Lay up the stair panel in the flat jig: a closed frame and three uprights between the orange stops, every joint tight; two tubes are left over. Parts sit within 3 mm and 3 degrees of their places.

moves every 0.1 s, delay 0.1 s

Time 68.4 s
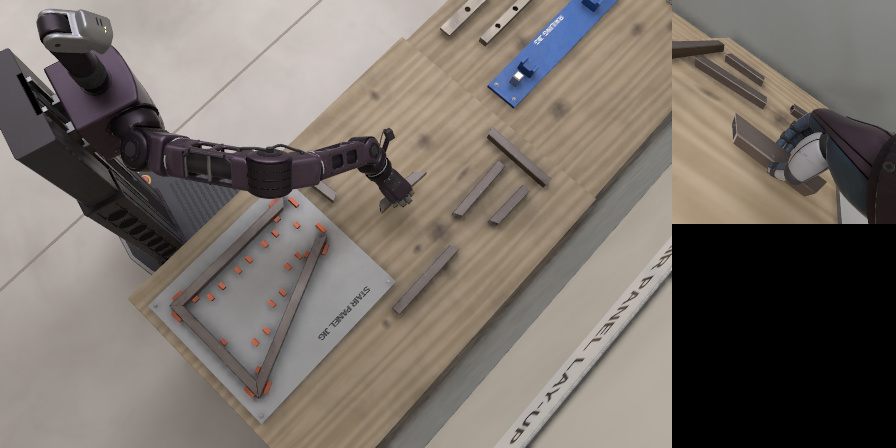C576 R537855361514598510571497430020t514522604i518555605m504554605r490554602l476551592e463776346

B471492499
B483495500
Rt498517495l501499499
hold
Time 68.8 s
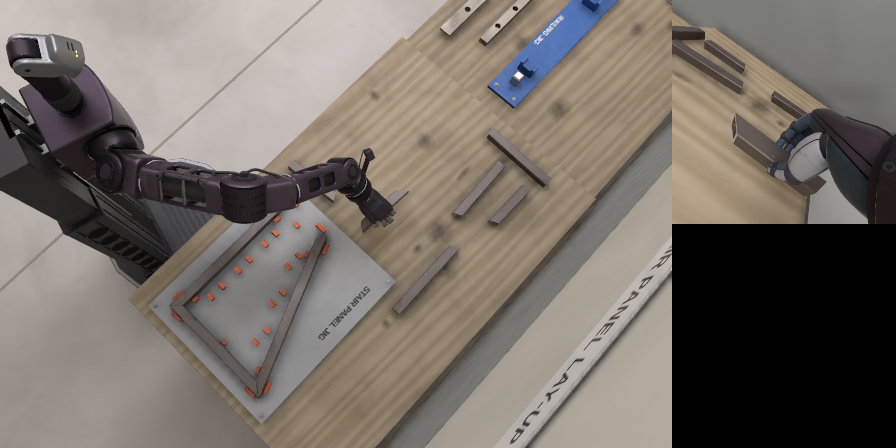C576 R527854350515598511571497430020t514522604i518555605m504554605r490554602l476551592e453776335

hold
hold
hold
hold
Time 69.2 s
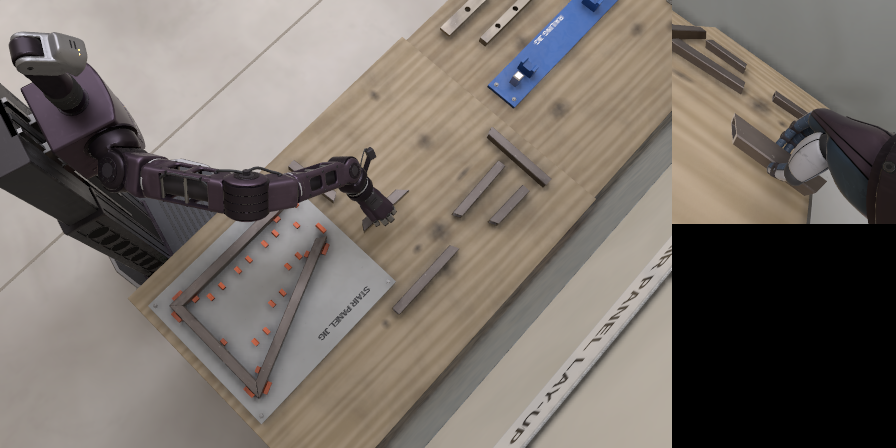C576 R528855351514598510571497430020t513522604i518554605m504554605r490554602l477550591e453776336

hold
hold
R496495500500497500500
R492491500500494500500
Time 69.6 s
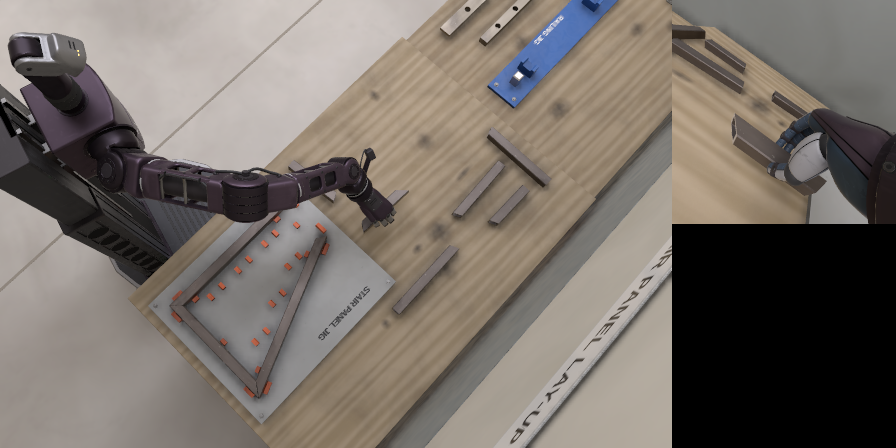C576 R528855351514598510571497430020t513522604i518554605m504554605r490554602l477550591e453776335

R486490499500489500500
R481493499500484500500
R478495499500481500500
R477496499500479500500
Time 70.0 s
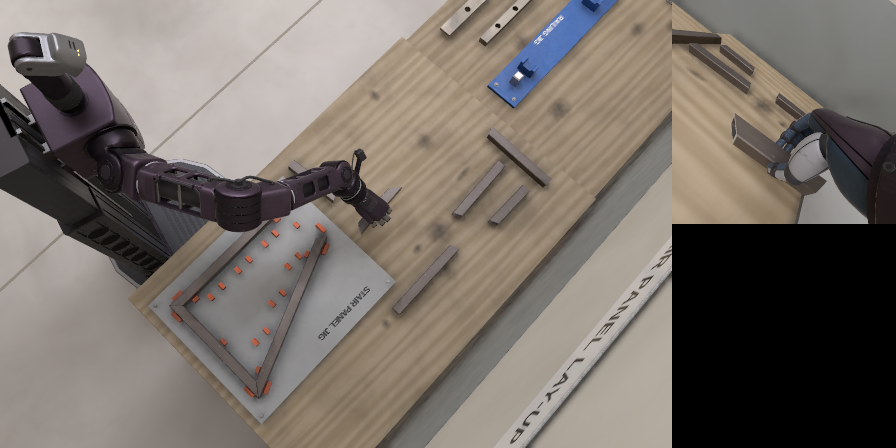C576 R524852350513598512578497437020t513522604i518554605m504554605r490554602l477550591e450773329

R477497499500479500500
R477498499500479500500
R477498499500479500500t500517495i499492498m500495499r500497499l500501500
R477498500500479500500
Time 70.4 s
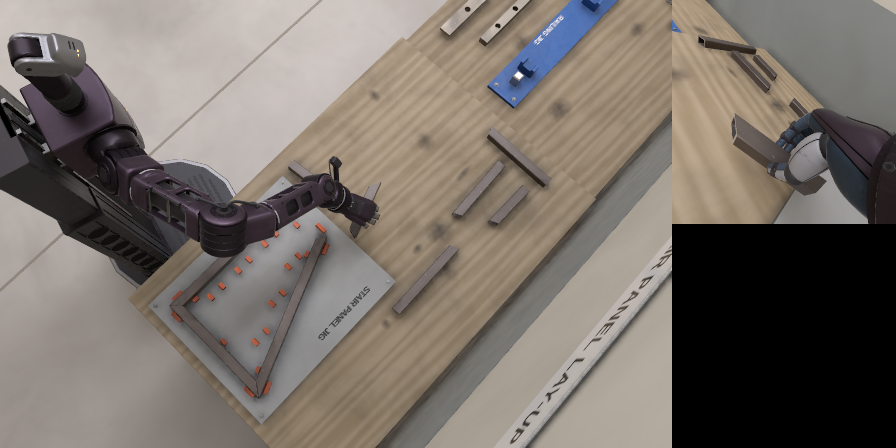C576 R515852350509598515594497465020t513522604i518554605m504554605r490554602l477550591e443773317

R477498500500480500500
R478498500500480500500
R478499499500479500500
R478499499500479500500
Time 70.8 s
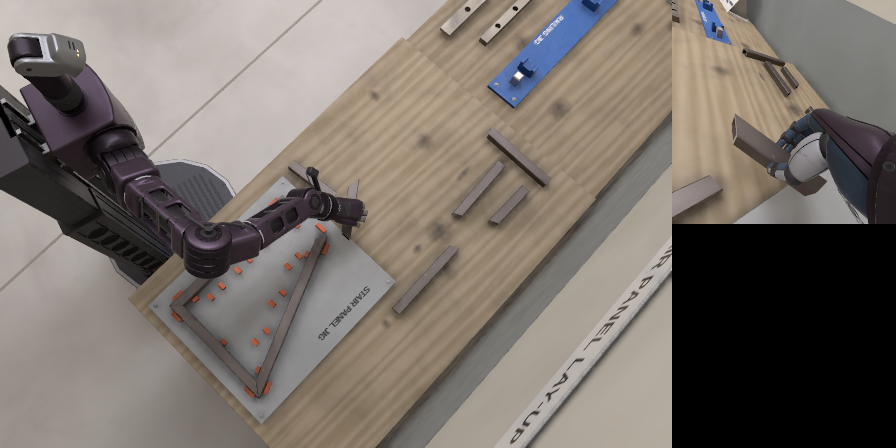C576 R506851349505598517600496493020t513522604i517555605m503554606r490554602l477551591e435773308

R477499499500479500500
R477499500500480500500
R478499500499480500500
R478500500499479501500
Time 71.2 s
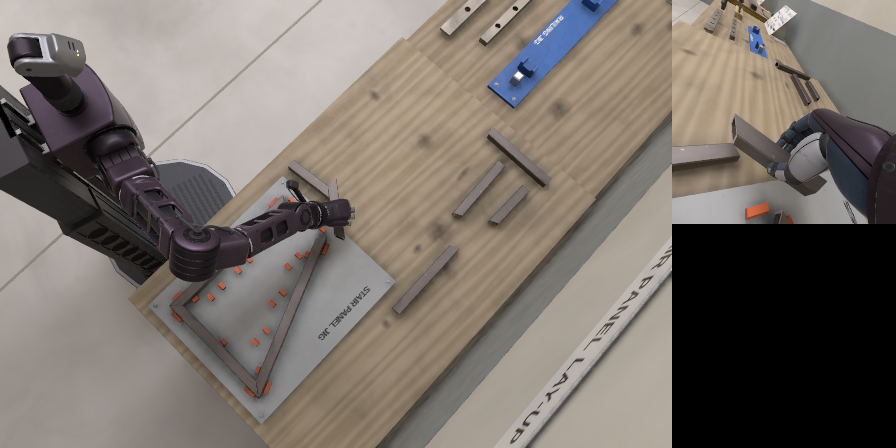C576 R498851349500598518598496522020t513522604i517555605m503554606r490554602l477551591e431768307

R478501500500479501500
R477501500500479501500
R477502500500479500500e502492510
R477503499500479500500
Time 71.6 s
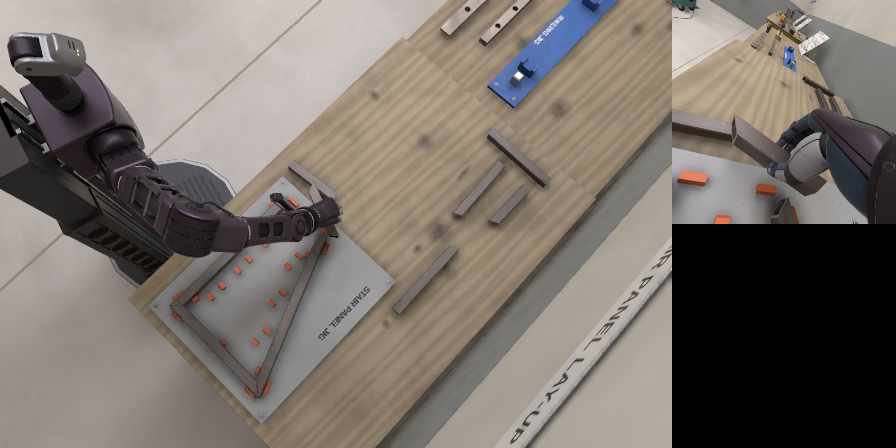C576 R489852349495599516588496548020t513522604i517555605m503554606r490554602l477551591e432758316

R478504500500480500500
R479505500500481500500
R484508501500486500500
R490510500500491500500
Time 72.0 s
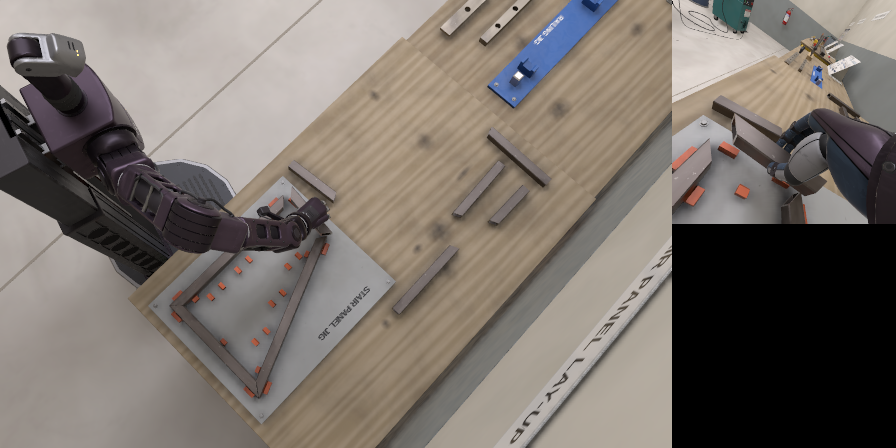C576 R481854348491599514571496570020t513522604i517555605m503554606r490554602l477551591e432757317

R495507500
hold
hold
hold
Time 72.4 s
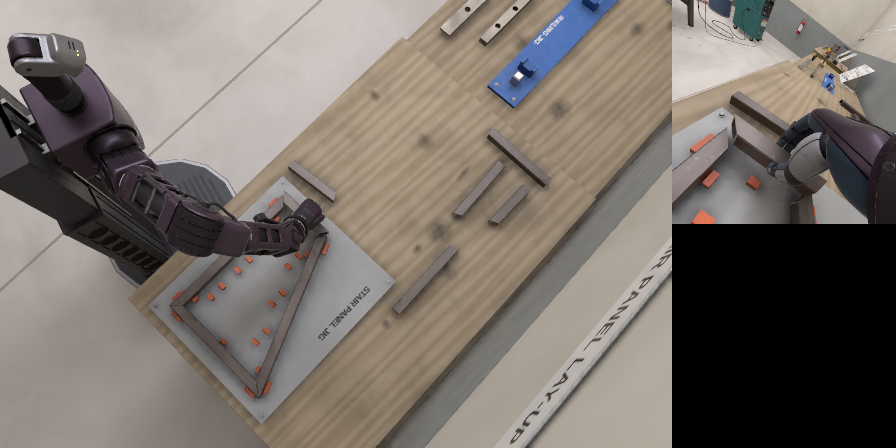C576 R478857348490599514565496576020t513522604i517555605m503554606r490554602l477551591e433760316

R500500501500500501500
R500502501
R499503501500501501500
R499503501
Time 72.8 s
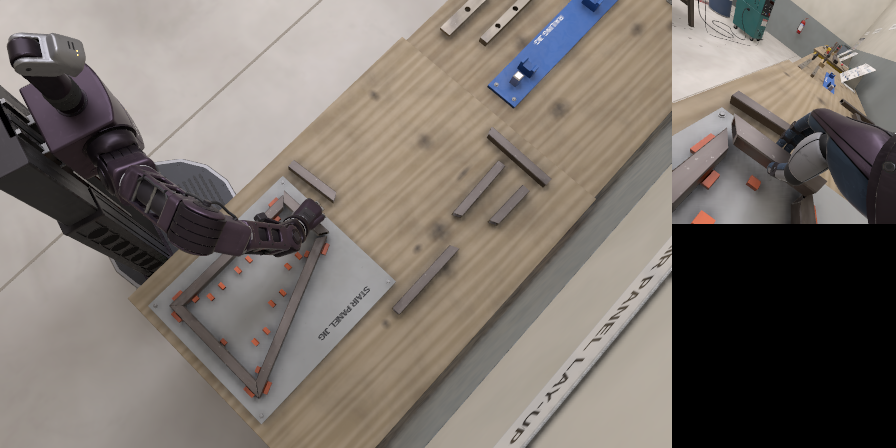C576 R478857348489598514565497576020t513522604i517555605m503554606r490554602l477551591e434760316

R498503501
R499504500
R498504500
R498503499
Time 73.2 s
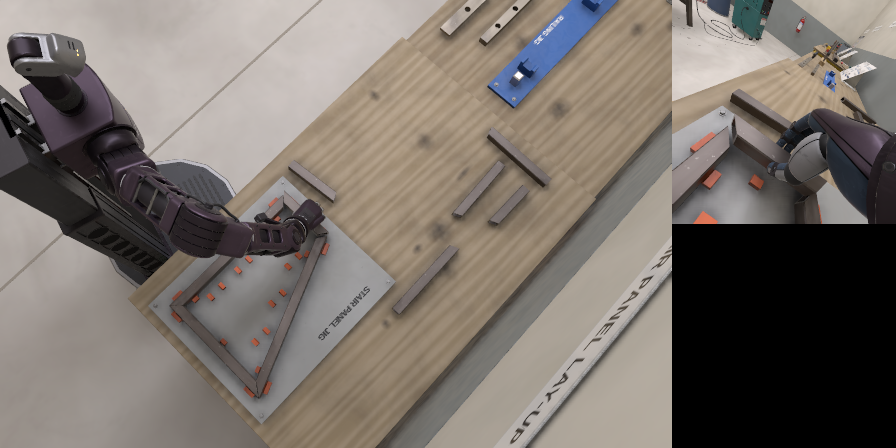C576 R478859348489598514566497575020t513522604i517555605m503554606r490554602l477551591e435762315

R497503499
R496503498
R497503499
R498503499
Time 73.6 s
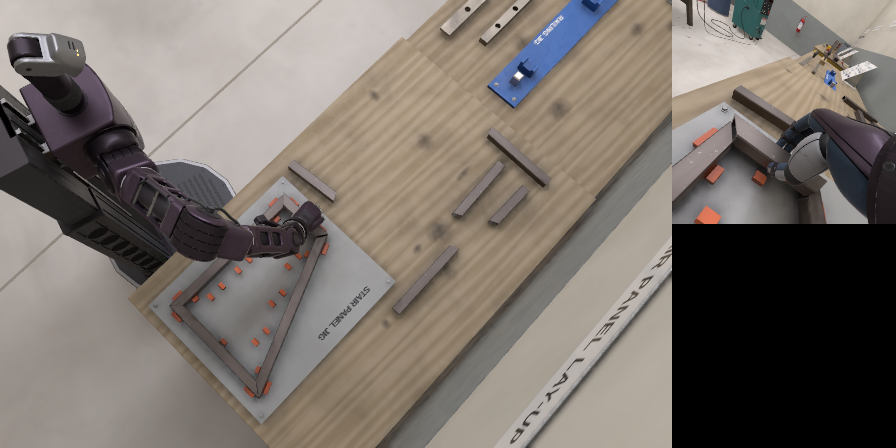C576 R477861347489598514566497575020t513522604i517555605m503554606r490554602l477551591e435763314

R499504500
R499504501
R499504501
R499503501
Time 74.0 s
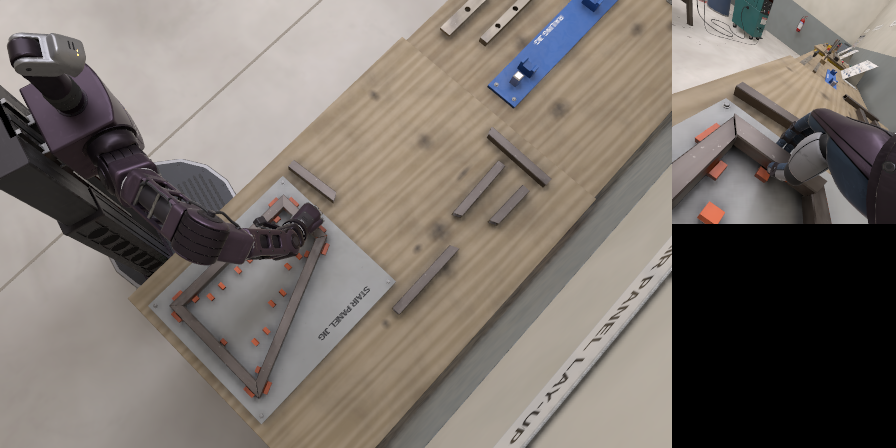C576 R477863347489598514566497575020t513522604i517555605m503554606r490554602l477551591e435765313

R499503501
R500502501
R500501500
R499500500
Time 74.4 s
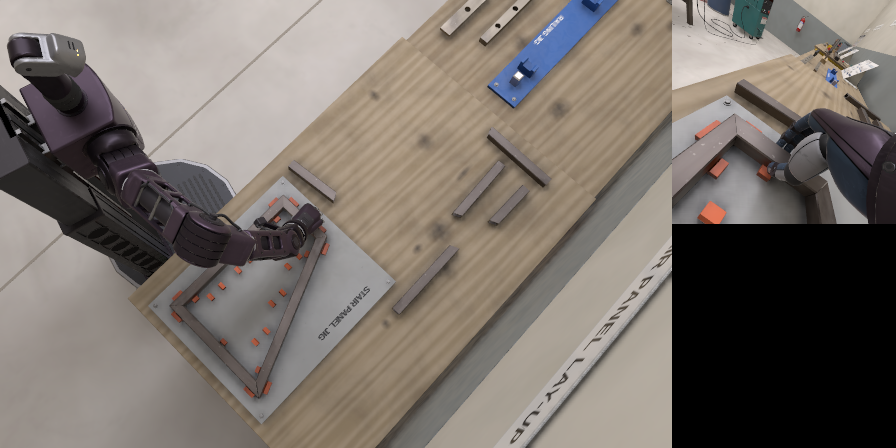C576 R477865347489598514566497575020t513522604i517555605m503554606r490554602l477551591e435766312

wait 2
Rt499509498i500496499m500497499r500498499
R499499501t500499500i500499500m500499500r500500501
Rt500498500i500502500m500502500r500502500l500502500
Rt500496500i500504500m500505500r500505500l500505500
Rt500492500i500510500m500510499r500509500l499514501
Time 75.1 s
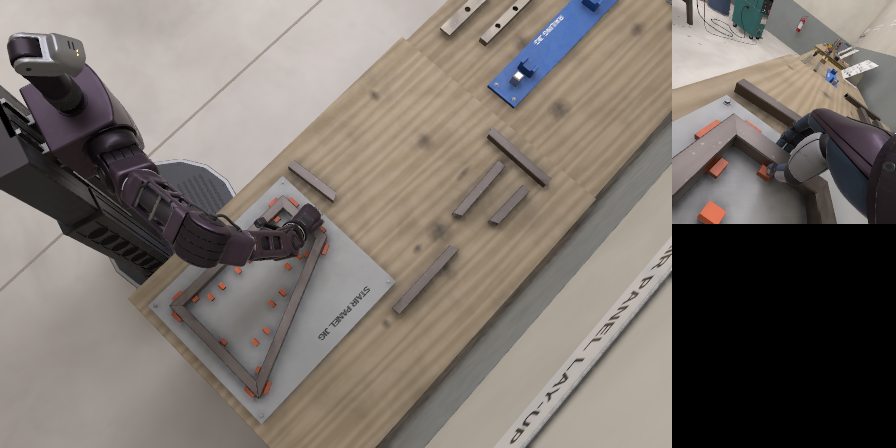C576 R477865347489598514566497575023t513520605i517556606m503555606r490554602l477552591e435767312

Rm500510499r500509500
Rt500496500i500506500m500506500l500510500
Ri500501500m500502500r500503500
R499498501t499500500i500501500m500501500r500503500l500503500
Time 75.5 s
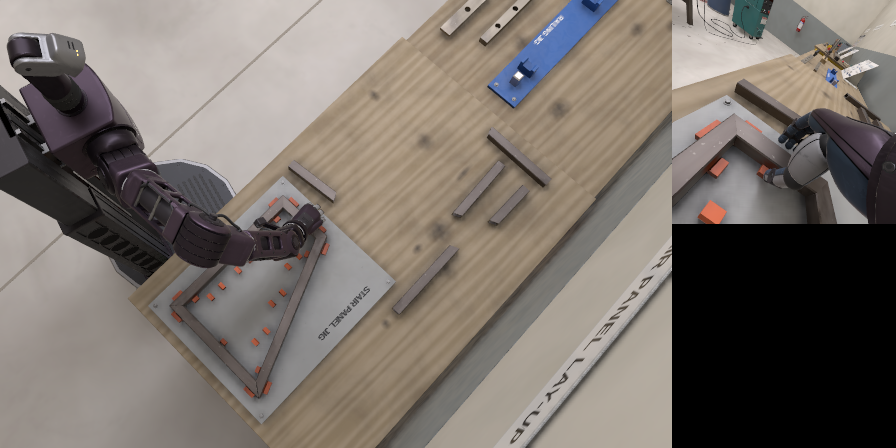C576 R477865347489598514566497575038t513513605i517564606m503564605r490563602l476564592e435766312

R499492501l500502500
R500483500501501500500
R505475496501505501500
R510472492502511502500
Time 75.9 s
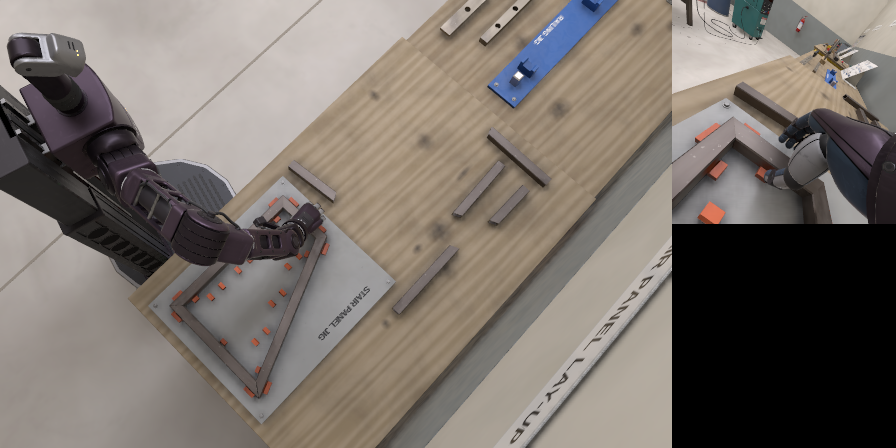C576 R477862347489598514566496575040t512513605i517566606m503566605r489566602l477568592e434764313

R515478488502516503500
R517487486503518503500
R518494485504519503500
R518496485504520502500
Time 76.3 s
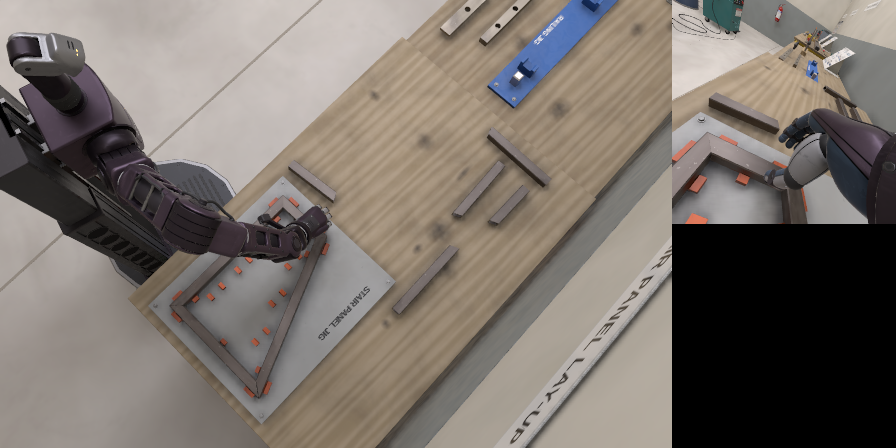C576 R482853343489597519579497561040t512513605i517566606m503566605r489567602l477568592e432758316

R518497485504520502500
R518498485504520502500
R518499485504520502500
R518500485504520501500
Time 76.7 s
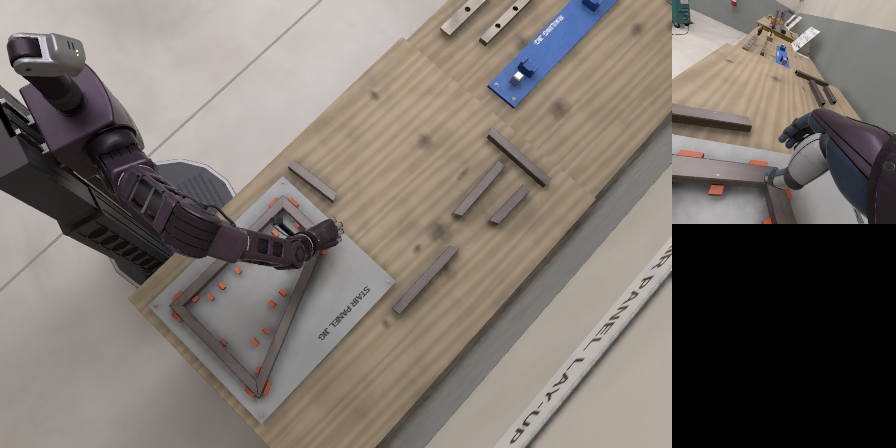C576 R490852337492596528593497537040t512513605i517566606m503566605r489567602l477568592e432759315

R517500485504520501500
R517500485504520501500
R517500486504519500500
R518500486504520500500e499510491
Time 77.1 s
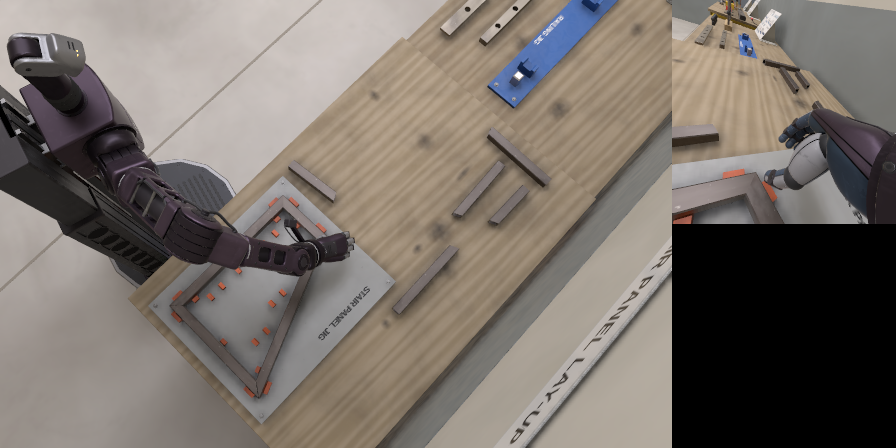C576 R497852331498594535599498511040t512513605i517566606m503566605r489567602l477568592e432762313

R518500486505520499500e498513488
R518501485504520499500e492520479
R517501484504520499500e479537460
R516502485504519499500e476550456
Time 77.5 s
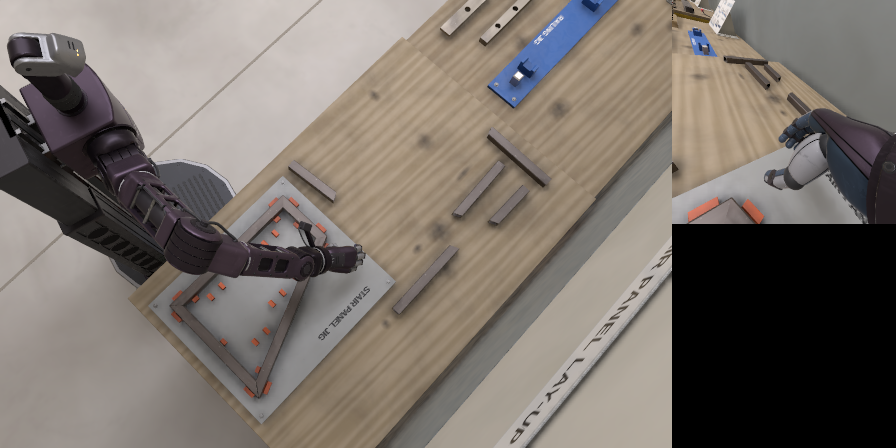C576 R505853325509591540599497484040t512513605i517566606m503566605r490567602l477568592e431767307

R516503487505519499500e484549468
R517503488504519498500
R518503488504519498500
R516504488503519497500
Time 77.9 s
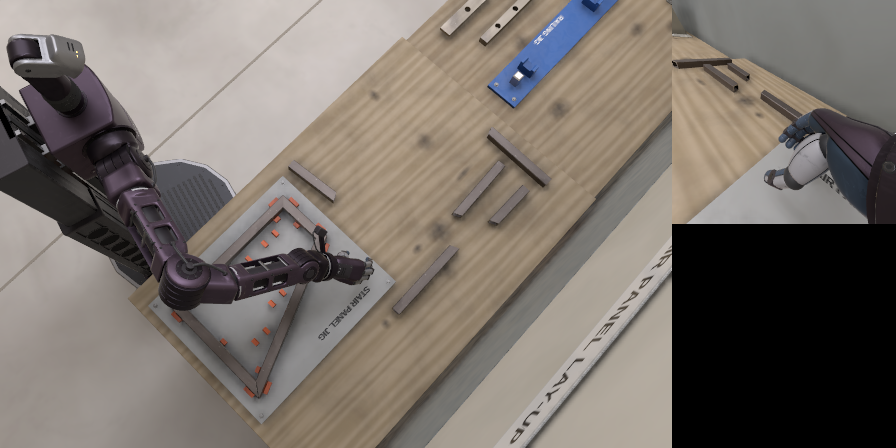C576 R512854319521588542591498458040t512513605i517566606m503566605r490567602l477568592e424784295

R512506490502515498500
R508507494501509498500
R504505498501504499500
hold
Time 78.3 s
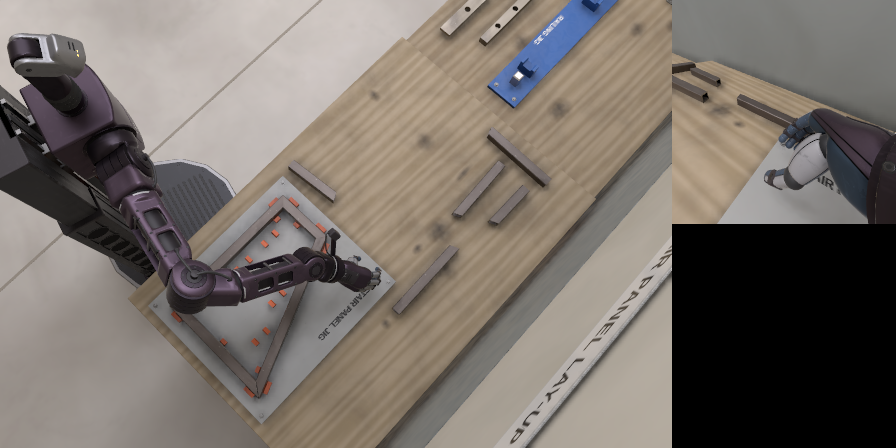C576 R517855315531586540581498442040t512513605i517566606m503566605r490567602l477568592e425792294

hold
hold
B503499499
B513498495
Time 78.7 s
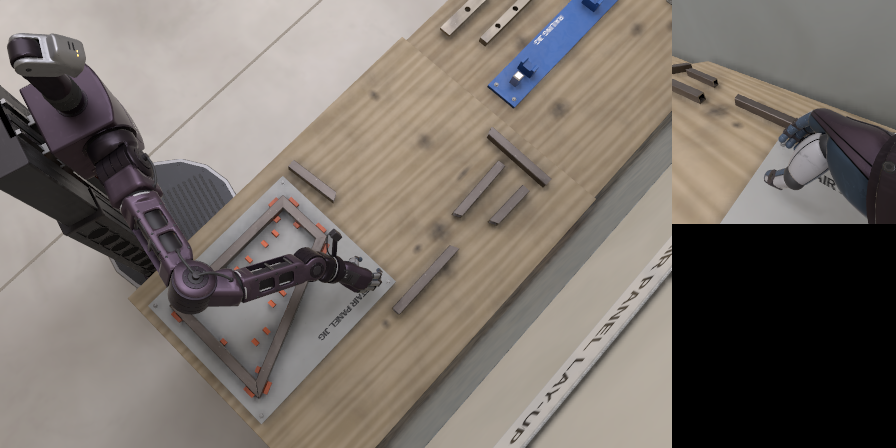C576 R518857314532586540580498440040t512513605i517566606m503566605r490567602l477568592e425793294

R500500501 B528495489
B541492484
B551490481
B556489479
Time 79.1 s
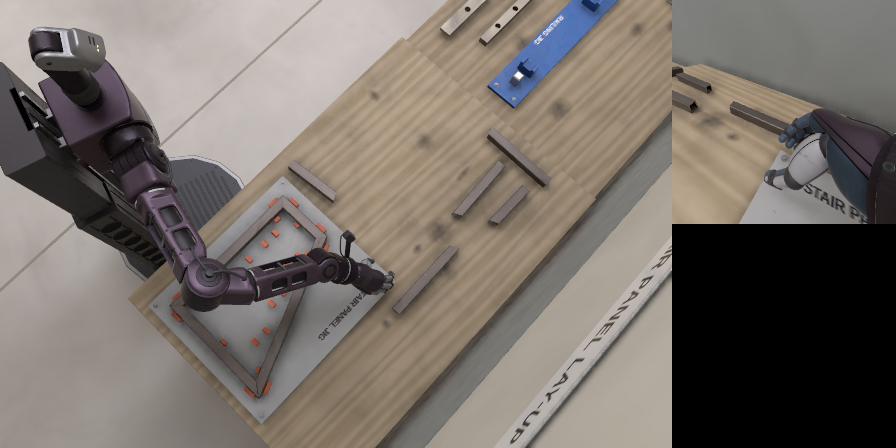C576 R528856313534586539578498437040t512513605i517566606m503566605r490567602l477568592e433793295

B558488478
B555489479
B550490481
B541492484
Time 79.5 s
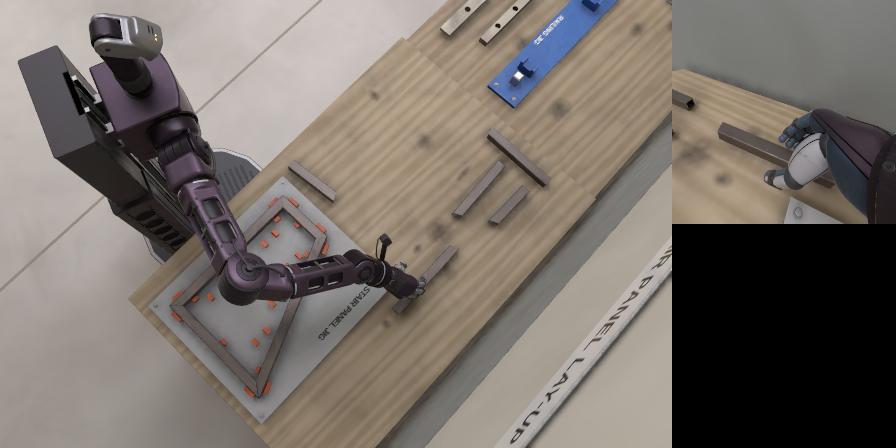C576 R547857309536586536573498432040t512513605i517566606m503566605r490567602l477568592e451793298

B529495489
B514498495
hold
hold
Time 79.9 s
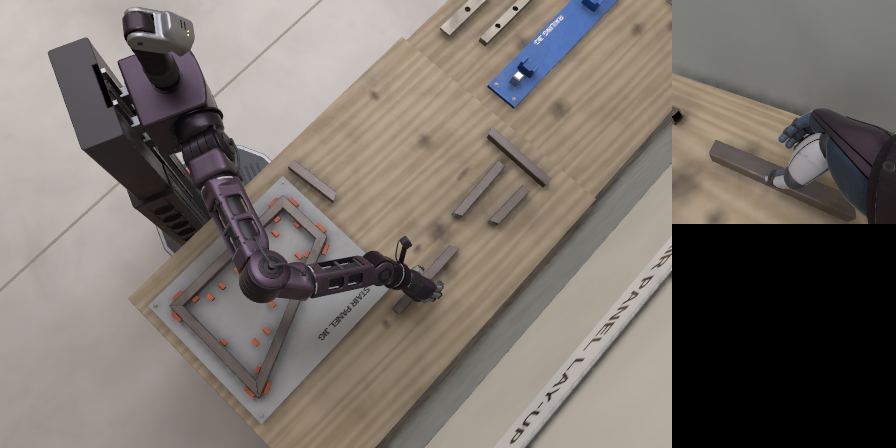C576 R555857308537586535571498430040t512513605i517566606m503566605r490567602l477568592e460792299

hold
hold
hold
hold
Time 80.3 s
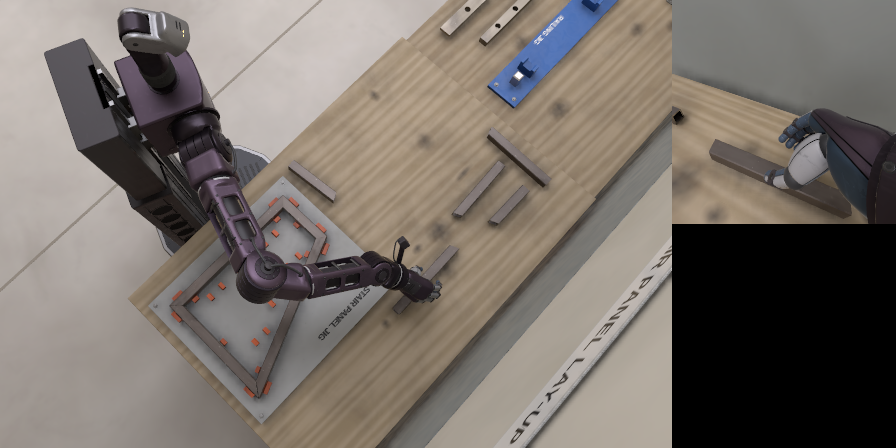C576 R555856307537586535572498430040t512513605i517566606m503566605r490567602l477568592e460793299

hold
R499503502
R499508503
R499511503
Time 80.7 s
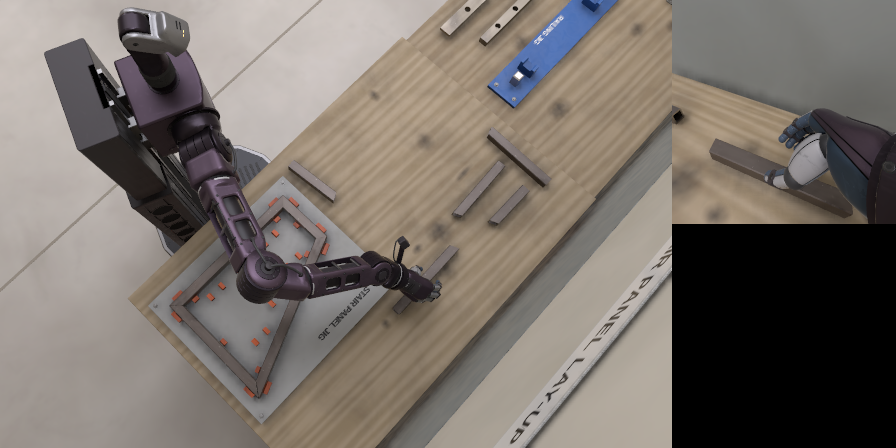C576 R554857308537586535572498430040t512513605i517566606m503566605r490567602l477568592e460793299

R499511502499500500500
R499513502
R499516502t500506500i500494500m500495500r500495500l500496500
R499516501
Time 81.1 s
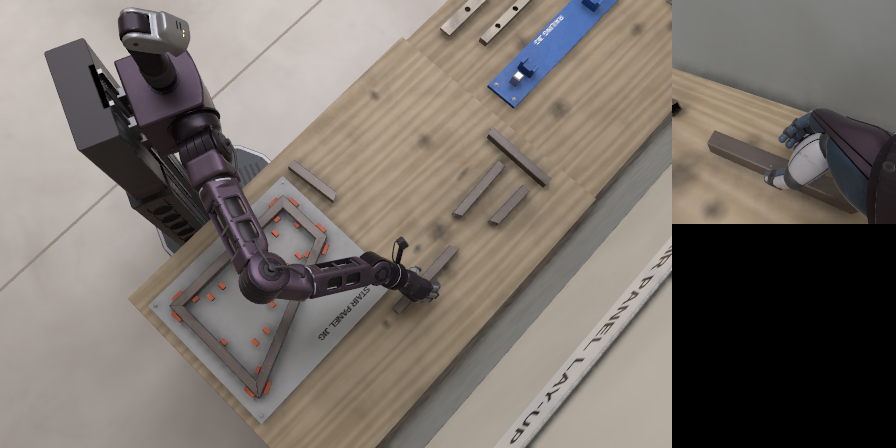C576 R554862308537586535572497430040t512513605i517566606m503566605r490567602l477568592e461796299

R499514501m500495500r500495500l500496500
R500510501t500505500i500494500m500495500r500495500l500496500
R500506501t500505500i500494500m500495500r500495500l500495500
Rt500505500i500494500m500494500r500495500
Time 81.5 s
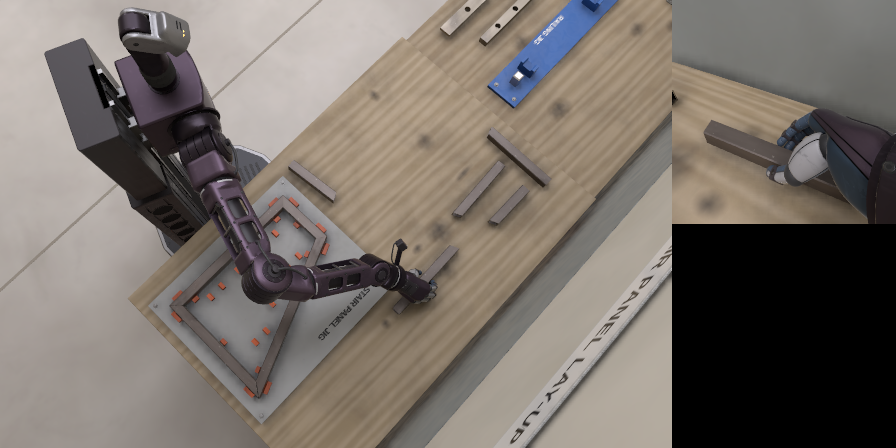C576 R554867308537586535572497430028t512519605i517559606m503560605r490561602l477563592e462800299

R499501501t500505500i500498500m500494500r500495500l500495500
Rt500501500i500498500m500499500r500494500l500494500
Rt501508498i500494499m500498499l500492500
Rt501516495i500490497m500496498r500497499
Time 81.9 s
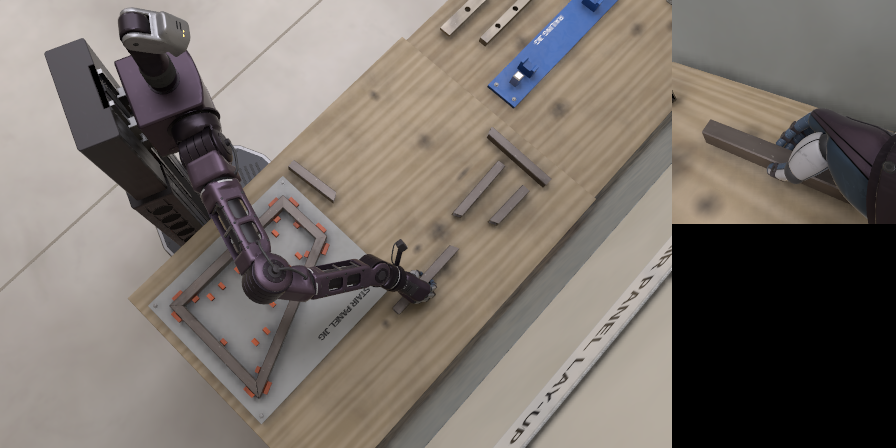C576 R555868308537586535572497430022t512521605i517556606m503556606r489555603l477556592e462800299

Rt502522493i500488496m500495498r500496499l500499500
Rl500498499
Rt502522492i499488496m501495498r500497499
hold
R499497501t501521493l501499500
R499491501
R499481501
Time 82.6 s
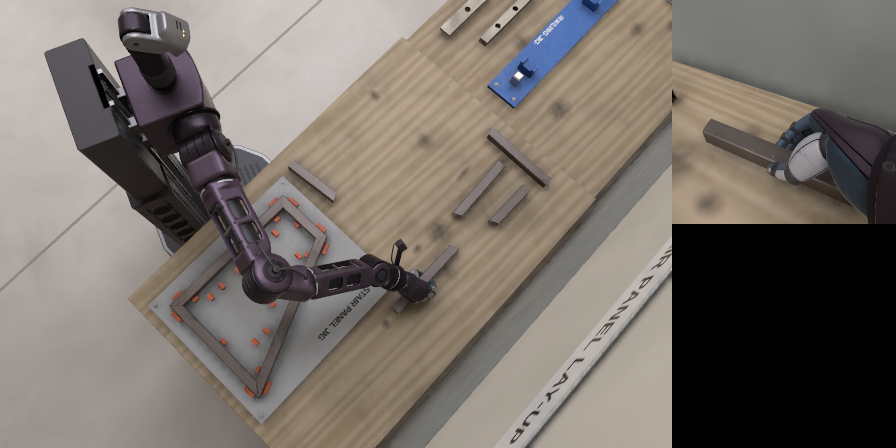C576 R554868308537586535572497430020t513522604i517554605m504555605r489555602l477554592e462800299

R500469501
R499465501
R498472501
R499482501
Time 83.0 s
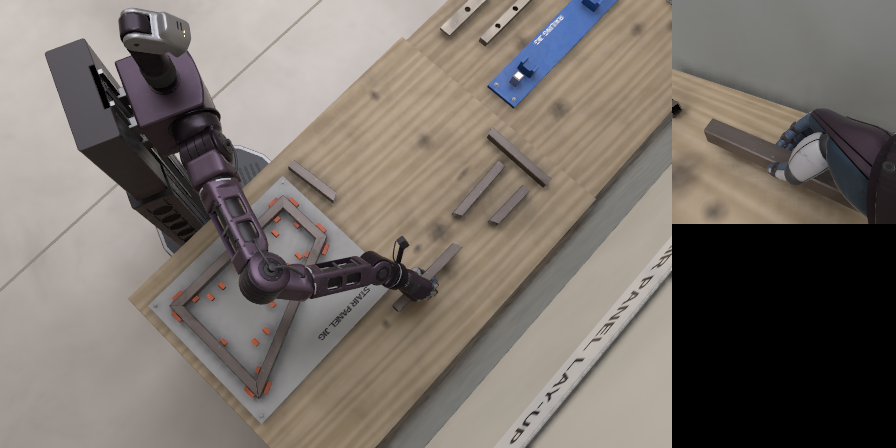C576 R555859308537586535571497430020t513522605i517554605m504555605r489554602l477554592e461794299

hold
hold
hold
B500501498
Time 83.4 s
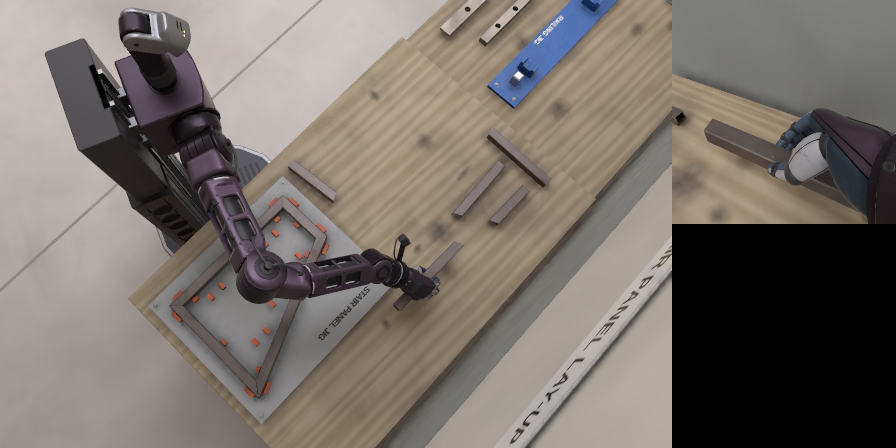C576 R555855308537586535572498430020t513522605i517554605m504555605r489554602l477554592e460792299

B501505492
B503510482
B504515472
B506519464
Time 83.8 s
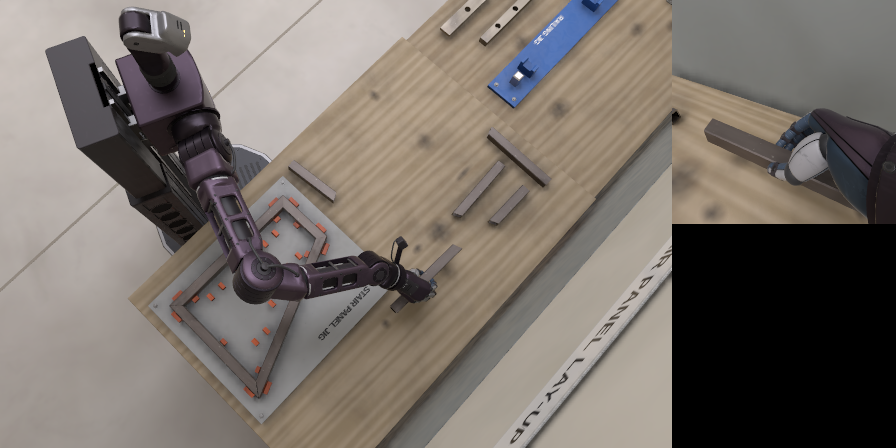C576 R552855306538586534570498428020t513522605i517554605m504555605r489554602l477554592e457792299

B507524456
B509528448
Rt501522493r501497499l499500500 B510532441
B512535434
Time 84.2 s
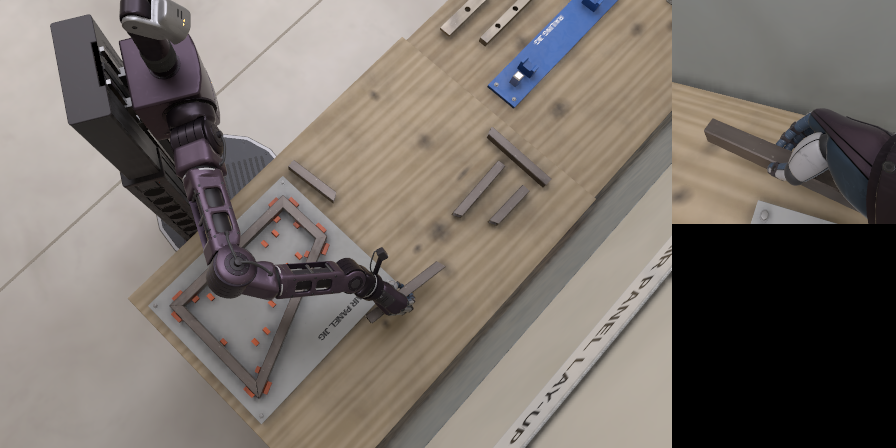C576 R538855297542586529560497420020t513522605i517554605m504555605r489554602l477554592e443792302

B513537430
B513540426
B514542422
Rt501521493m499496499l501498500 B515543420
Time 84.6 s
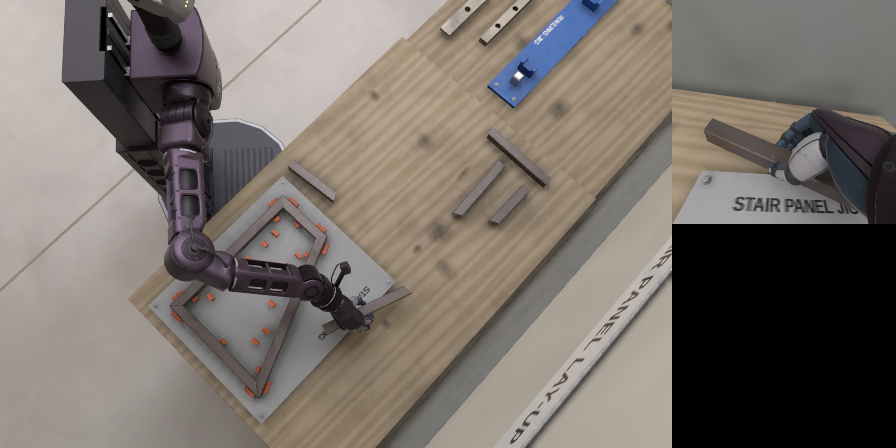C576 R512855286547586519542498409020t512522605i517554605m504555605r490554602l476555592e421792312

B515543419
B515543420
B514542421
B514541423
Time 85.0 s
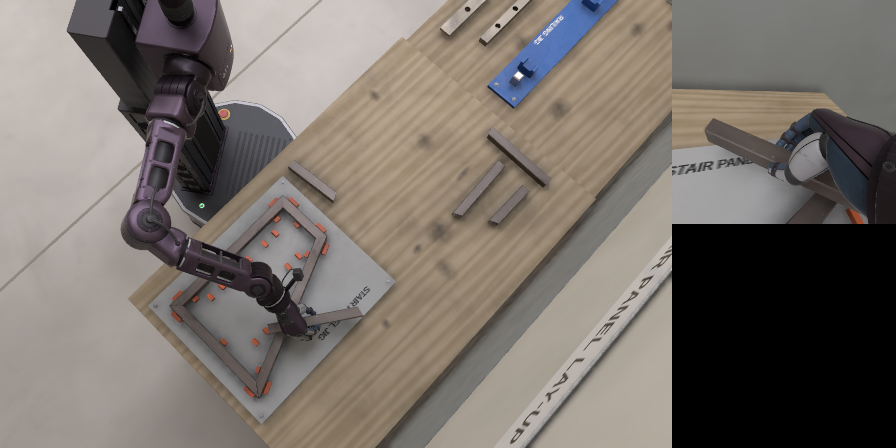C576 R485855281550586508521497402020t512522605i517554605m503555605r490554602l477554592e398792328

B513539426
B512536432
B511534437
B510530444
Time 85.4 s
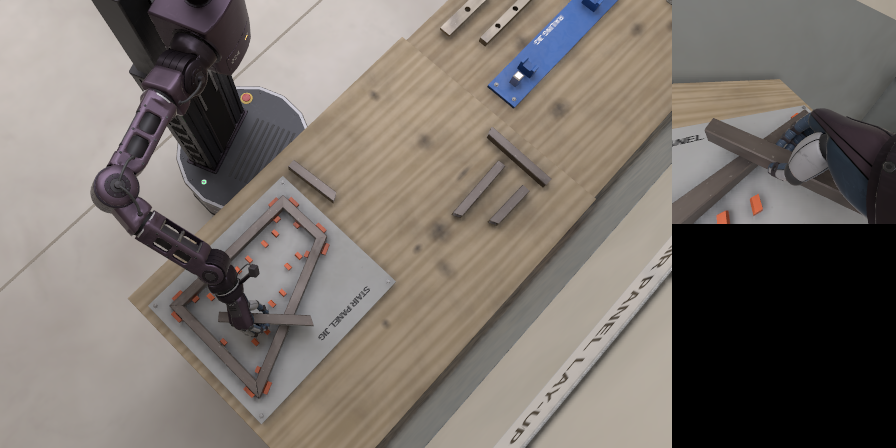C576 R452855283551586496496497400020t512522605i517554605m503555605r490554602l477554592e382792347

B508526451
B507522458
B505518467
B504513476
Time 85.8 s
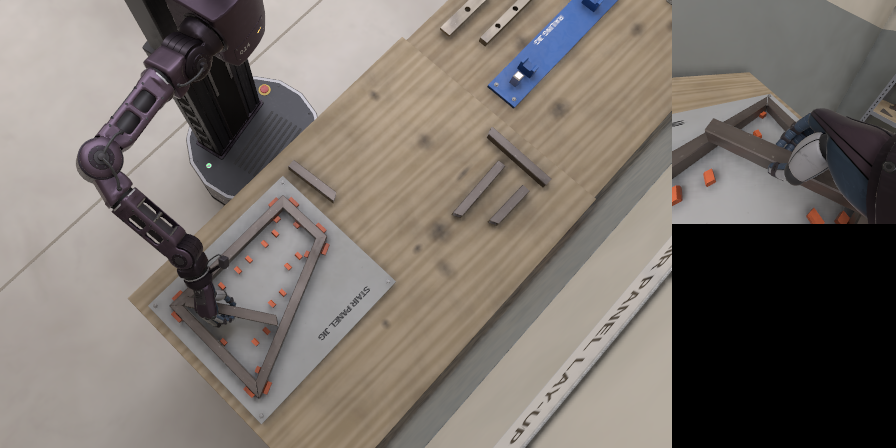C576 R433855288549586488480497402020t512522605i517554605m503555605r490554602l477554592e373792362

B502508486
B501503495
hold
hold
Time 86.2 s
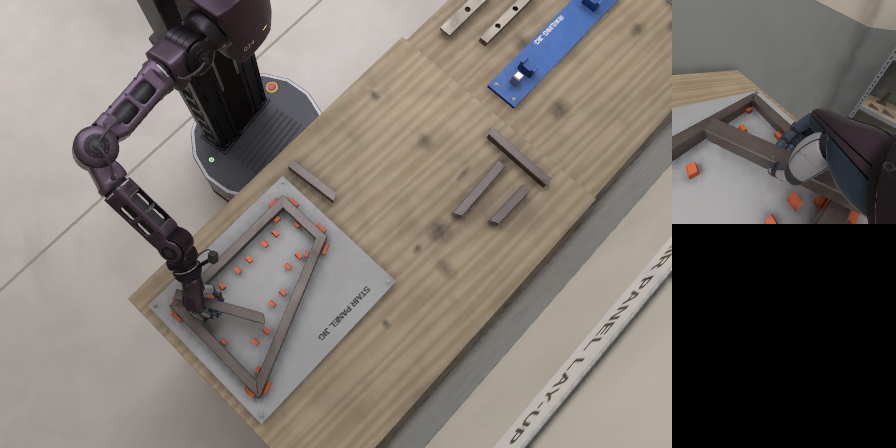C576 R427855290549586486476497403020t512522605i517554605m503555605r490554602l477554592e371792367

hold
hold
hold
hold
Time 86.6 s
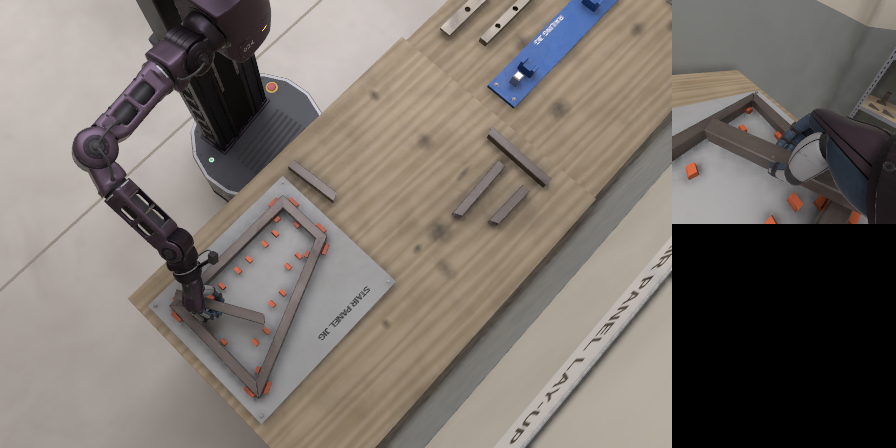C576 R427855290549586486476498403020t512522605i517554605m503555605r490554602l477554592e371792367

R501494501500502500500
R502490501500504500500
R506489499500508500500
R508491497499512500500
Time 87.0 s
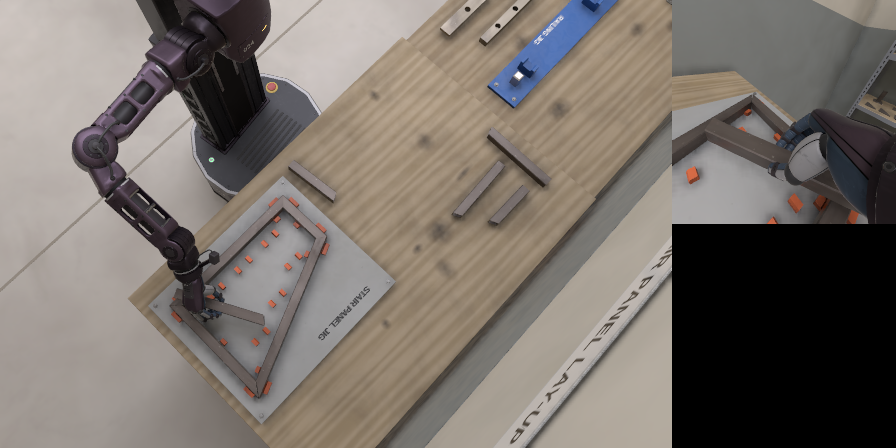C576 R427853290548586484472498404020t512522605i517554605m503555605r490554602l477554592e371792367

R510495496499516500500
R511497496500517500500
R512498496500518500500
R511500495499518500500
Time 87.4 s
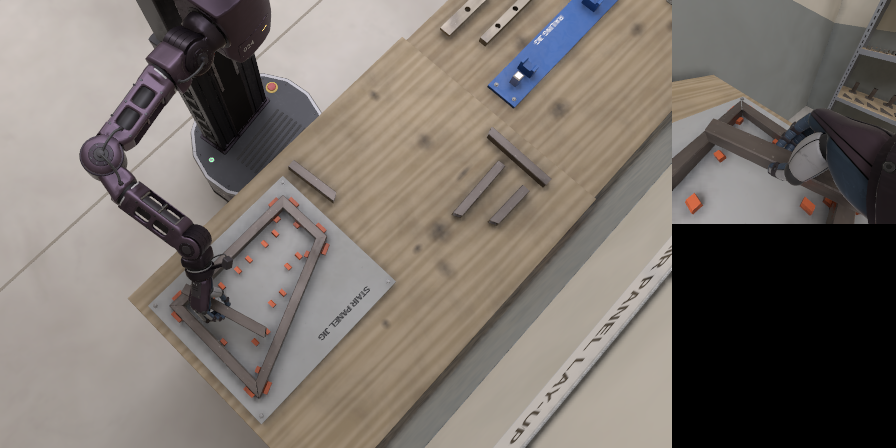C576 R431852287544586474453497412020t512522605i517554605m503555605r490554602l477554592e373800365

R511503495499517500500
R510506496500515501500
R508509499500511500500
R505511500499506500500
